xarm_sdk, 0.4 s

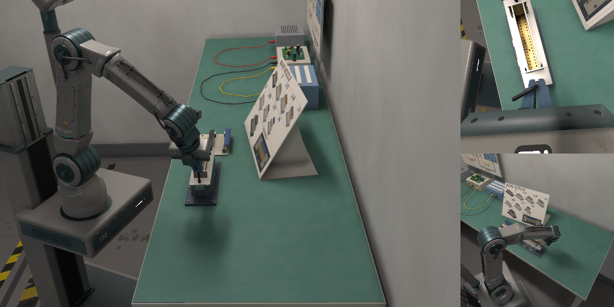R 436 94 127, -9 43 -90, 97 23 1, 5. Base. Camera 1124 -1031 909, -40 78 -49, 90 43 -5
arm.set_servo_cartesian([436.3, 93.9, 126.7, 179.4, -26.3, 103.3])
arm.set_gripper_position(36)
base.move(0.0, 0.0, 0.0)

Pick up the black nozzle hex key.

arm.set_servo_cartesian([435.2, 93.9, 126.6, 180.1, -26.0, 88.2])
arm.set_gripper_position(228)
